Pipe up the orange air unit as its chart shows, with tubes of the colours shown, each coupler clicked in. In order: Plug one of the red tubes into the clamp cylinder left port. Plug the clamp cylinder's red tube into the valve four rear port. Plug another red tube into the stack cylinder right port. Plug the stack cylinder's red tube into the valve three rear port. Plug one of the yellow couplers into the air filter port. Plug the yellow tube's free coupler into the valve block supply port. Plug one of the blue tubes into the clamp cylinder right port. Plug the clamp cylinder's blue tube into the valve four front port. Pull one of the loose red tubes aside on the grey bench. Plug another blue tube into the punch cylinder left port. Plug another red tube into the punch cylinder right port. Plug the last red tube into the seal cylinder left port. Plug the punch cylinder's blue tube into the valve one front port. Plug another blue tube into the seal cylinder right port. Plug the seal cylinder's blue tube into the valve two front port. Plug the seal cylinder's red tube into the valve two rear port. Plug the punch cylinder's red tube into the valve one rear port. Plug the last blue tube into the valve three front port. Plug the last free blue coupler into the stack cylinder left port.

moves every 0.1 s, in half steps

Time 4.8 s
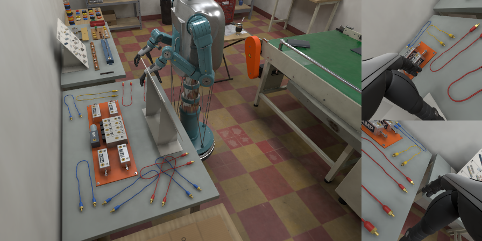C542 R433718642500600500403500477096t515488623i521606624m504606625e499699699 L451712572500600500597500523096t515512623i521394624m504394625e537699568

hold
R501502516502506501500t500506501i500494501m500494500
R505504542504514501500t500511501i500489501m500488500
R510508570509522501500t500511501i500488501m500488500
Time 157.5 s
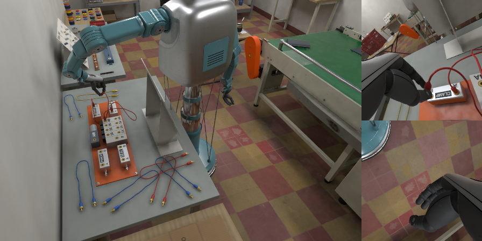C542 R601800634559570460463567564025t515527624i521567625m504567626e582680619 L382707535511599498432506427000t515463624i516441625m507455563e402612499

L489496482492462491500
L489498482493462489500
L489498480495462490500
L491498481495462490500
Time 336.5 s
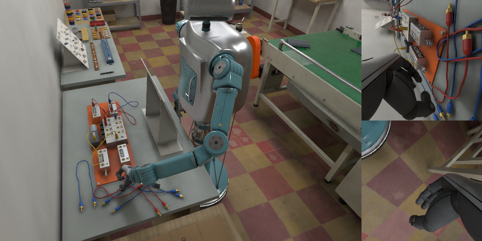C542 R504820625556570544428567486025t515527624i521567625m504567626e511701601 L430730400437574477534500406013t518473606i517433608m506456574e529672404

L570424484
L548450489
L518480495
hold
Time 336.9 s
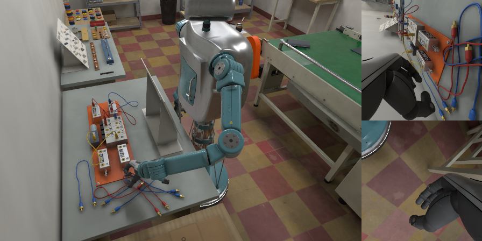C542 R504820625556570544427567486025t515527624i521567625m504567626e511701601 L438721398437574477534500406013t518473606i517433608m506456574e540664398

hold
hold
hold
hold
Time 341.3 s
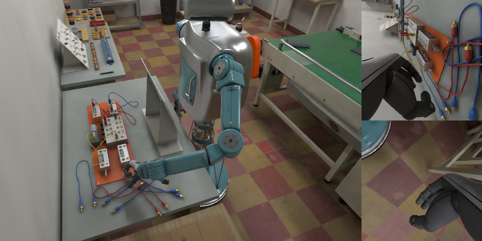C542 R504820625556570544428567486025t515527624i521567625m504567626e511701601 L438721398437574477534500406013t518473606i517433608m506456574e540664398

hold
hold
hold
hold
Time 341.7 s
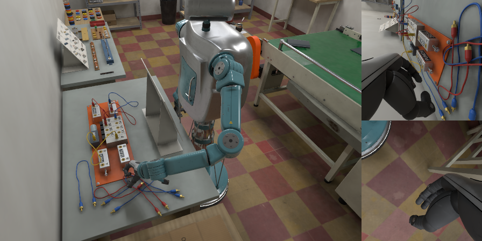C542 R504820625556570544428567486025t515527624i521567625m504567626e511701601 L438721398437574477534500406013t518473606i517433608m506456574e540664398

hold
hold
hold
hold
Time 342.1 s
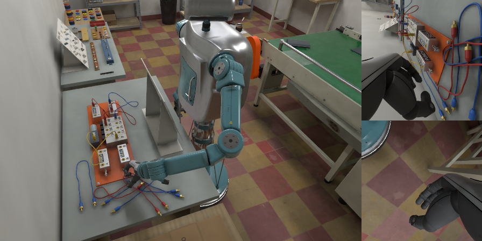C542 R504820625556570544428567486025t515527624i521567625m504567626e511701601 L438721398437574477534500406013t518473606i517433608m506456574e540664398

hold
hold
hold
hold
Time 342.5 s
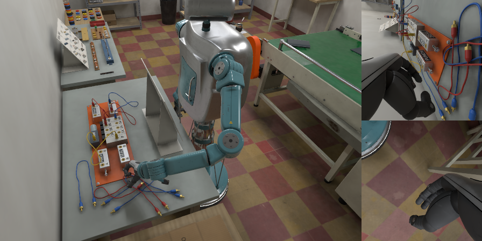C542 R504820625556570544428567486025t515527624i521567625m504567626e511701601 L438721398437574477534500406013t518473606i517433608m506456574e540664398

hold
hold
hold
hold
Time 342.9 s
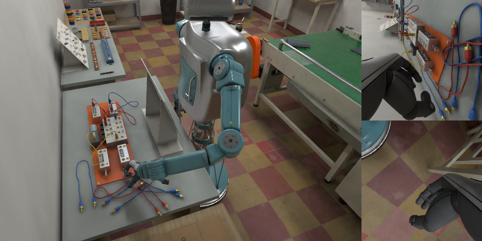C542 R504820625556570544428567486025t515527624i521567625m504567626e511701601 L438721398437574477534500406013t518473606i517433608m506456574e540664398

hold
hold
hold
hold
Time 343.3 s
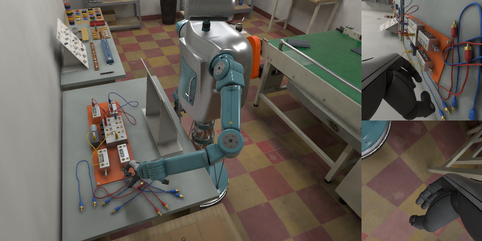C542 R504820625556570544428567486025t515527624i521567625m504567626e511701601 L438721398437574477534500406013t518473606i517433608m506456574e540664398

hold
hold
hold
hold
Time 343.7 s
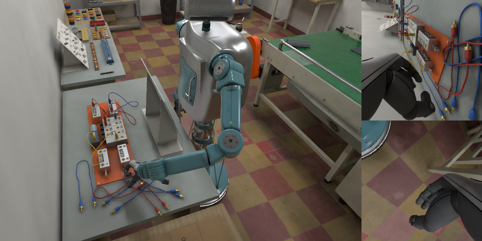C542 R504820625556570544428567486025t515527624i521567625m504567626e511701601 L438721398437574477534500406013t518473606i517433608m506456574e540664398

hold
hold
hold
hold
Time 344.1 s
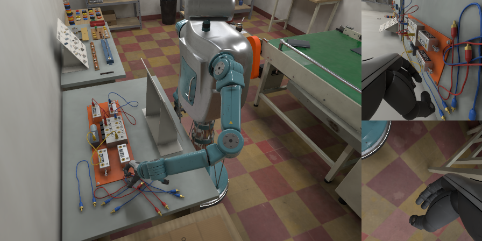C542 R504820625556570544428567486025t515527624i521567625m504567626e511701601 L438721398437574477534500406013t518473606i517433608m506456574e540664398

hold
hold
hold
hold
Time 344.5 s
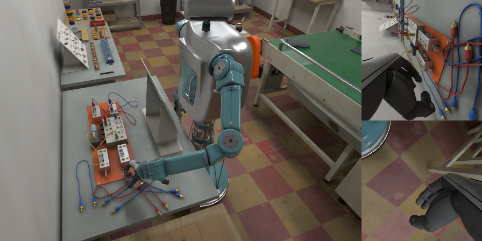C542 R504820625556570544428567486025t515527624i521567625m504567626e511701601 L438721398437574477534500406013t518473606i517433608m506456574e540664398

hold
hold
hold
hold
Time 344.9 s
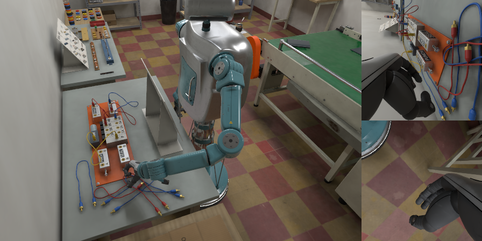C542 R504820625556570544428567486025t515527624i521567625m504567626e511701601 L438721398437574477534500406013t518473606i517433608m506456574e540664398

hold
hold
hold
hold
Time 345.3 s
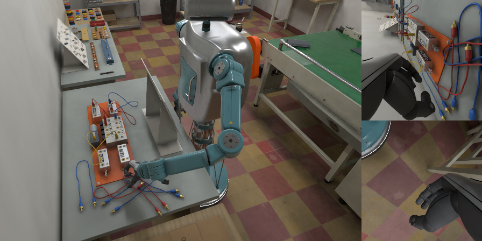C542 R504820625556570544428567486025t515527624i521567625m504567626e511701601 L438721398437574477534500406013t518473606i517433608m506456574e540664398

hold
hold
hold
hold
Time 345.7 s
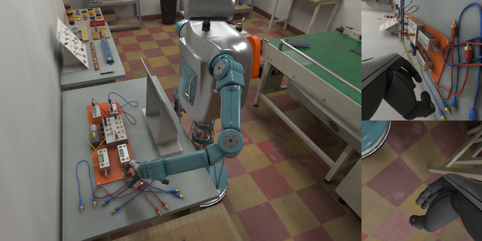C542 R504820625556570544428567486025t515527624i521567625m504567626e511701601 L438721398437574477534500406013t518473606i517433608m506456574e540664398

hold
hold
hold
hold
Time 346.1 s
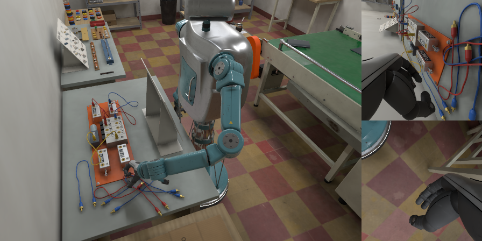C542 R504820625556570544428567486025t515527624i521567625m504567626e511701601 L438721398437574477534500406013t518473606i517433608m506456574e540664398

hold
hold
hold
hold
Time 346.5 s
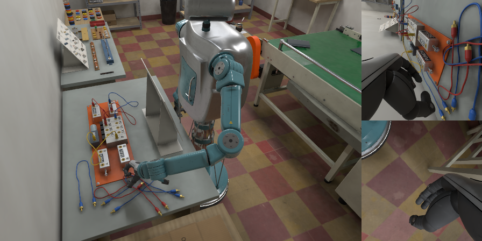C542 R504820625556570544428567486025t515527624i521567625m504567626e511701601 L438721398437574477534500406013t518473606i517433608m506456574e540664398

hold
hold
hold
hold
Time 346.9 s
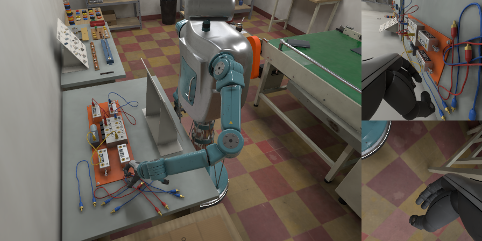C542 R504820625556570544428567486025t515527624i521567625m504567626e511701601 L438721398437574477534500406013t518473606i517433608m506456574e540664398

hold
hold
hold
hold
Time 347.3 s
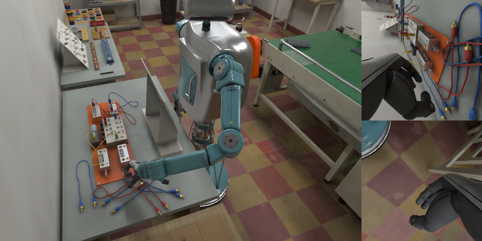C542 R504820625556570544428567486025t515527624i521567625m504567626e511701601 L438721398437574477534500406013t518473606i517433608m506456574e540664398

hold
hold
hold
hold
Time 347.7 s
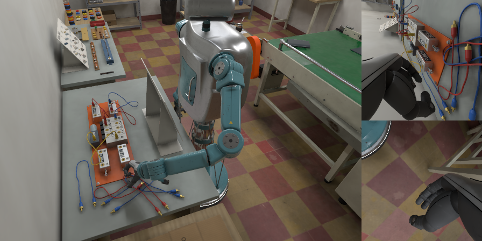C542 R504820625556570544428567486025t515527624i521567625m504567626e511701601 L438721398437574477534500406013t518473606i517433608m506456574e540664398

hold
hold
hold
hold
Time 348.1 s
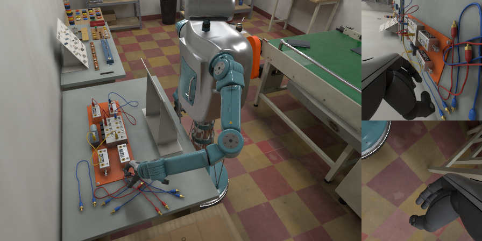C542 R504820625556570544428567486025t515527624i521567625m504567626e511701601 L438721398437574477534500406013t518473606i517433608m506456574e540664398

hold
hold
hold
hold
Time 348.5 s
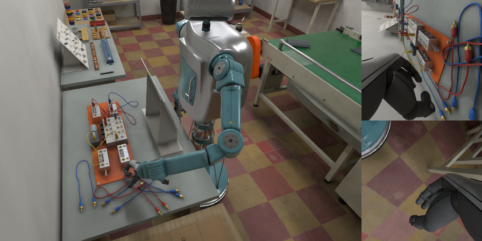C542 R504820625556570544428567486025t515527624i521567625m504567626e511701601 L438721398437574477534500406013t518473606i517433608m506456574e540664398

hold
hold
hold
hold
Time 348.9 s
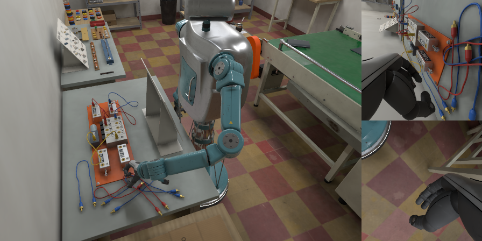C542 R504820625556570544428567486025t515527624i521567625m504567626e511701601 L438721398437574477534500406013t518473606i517433608m506456574e540664398

hold
hold
hold
hold
